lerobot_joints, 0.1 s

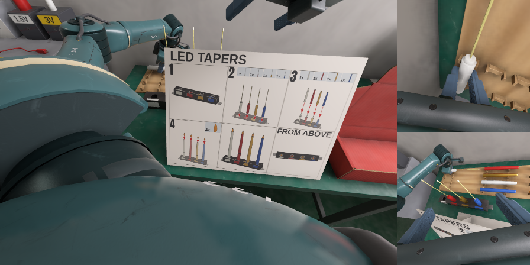R joints 140 -6 -119 80 -12 28 -7, 422 241 321, 17 75 -64, 88 -41 -25, 110. L joints 80 70 -90 61 -117 83 -52, 442 675 28, -10 46 -88, -75 -61 -24, 19. Torso joints 260. Base. Head 46 52. Camera 82 54 431, 43 45 -78, 72 -70 0
{"right_j1.pos": 140.2, "right_j2.pos": -6.5, "right_j3.pos": -118.8, "right_j4.pos": 80.4, "right_j5.pos": -11.8, "right_j6.pos": 27.8, "right_j7.pos": -7.3, "right_grip.pos": 100, "left_j1.pos": 79.8, "left_j2.pos": 69.9, "left_j3.pos": -90.0, "left_j4.pos": 61.1, "left_j5.pos": -116.9, "left_j6.pos": 82.7, "left_j7.pos": -52.3, "left_grip.pos": 18, "t1.pos": 260.0, "forward.pos": 0.0, "left.pos": 0.0, "turn_left.pos": 0.0, "pan.pos": 45.9, "tilt.pos": 51.6}

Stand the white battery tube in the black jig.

{"right_j1.pos": 140.2, "right_j2.pos": -6.5, "right_j3.pos": -118.8, "right_j4.pos": 80.4, "right_j5.pos": -11.8, "right_j6.pos": 27.8, "right_j7.pos": -7.3, "right_grip.pos": 100, "left_j1.pos": 80.1, "left_j2.pos": 69.9, "left_j3.pos": -90.0, "left_j4.pos": 61.3, "left_j5.pos": -116.9, "left_j6.pos": 83.0, "left_j7.pos": -52.4, "left_grip.pos": 0, "t1.pos": 260.0, "forward.pos": 0.0, "left.pos": 0.0, "turn_left.pos": 0.0, "pan.pos": 45.9, "tilt.pos": 51.6}
